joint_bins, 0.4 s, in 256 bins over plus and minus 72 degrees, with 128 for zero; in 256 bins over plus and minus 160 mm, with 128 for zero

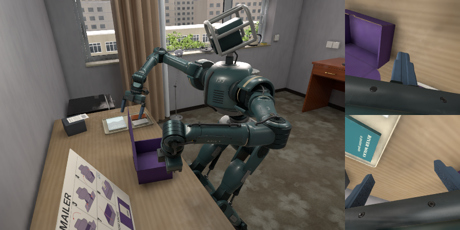R joints 123 53 -126 110 90 -59 14, 504 -240 928, 36 8 -93, -63 76 -18, 110. L joints 94 58 -87 77 115 -92 9, 501 312 948, -9 -41 -91, 21 88 -42, 0. Torso joints 317. Base. Camera 719 863 1437, -35 -83 -43, -91 41 -4

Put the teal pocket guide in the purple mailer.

115 127 138 89 150 107 41 255 128 128 128 128 128 128 128 0 128 128 128 128
